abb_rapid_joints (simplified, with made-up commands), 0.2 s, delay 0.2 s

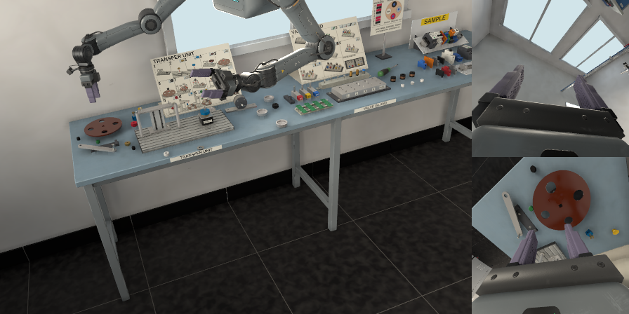R joints 45 19 10 35 -56 -77 -109, 616 -400 1016, 3 8 -100, -59 -80 -8, 53. L joints -37 9 6 126 0 17 36, 422 290 1241, 96 -6 28, 18 90 -40, 94. Torso joints 661. Base. Camera 1107 1582 1871, -44 -71 -55, -82 57 -9
T_ROB_R: MoveAbsJ [45.3,18.7,9.9,34.9,-56.1,-77.1,-108.7], v10, fine, tool0;
T_ROB_R: g_MoveTo 52.8;
T_ROB_L: MoveAbsJ [-37.3,8.9,5.8,126.2,0.0,17.0,35.8], v10, fine, tool0;
T_ROB_L: g_MoveTo 94.0;
Set_torso [661.2];
Set_base [0.0,0.0,0.0];

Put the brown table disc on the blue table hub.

T_ROB_R: MoveAbsJ [35.6,22.4,0.1,44.0,-48.2,-59.3,-115.8], v200, fine, tool0;
T_ROB_R: g_MoveTo 92.8;
Set_base [0.2,-0.1,0.0];
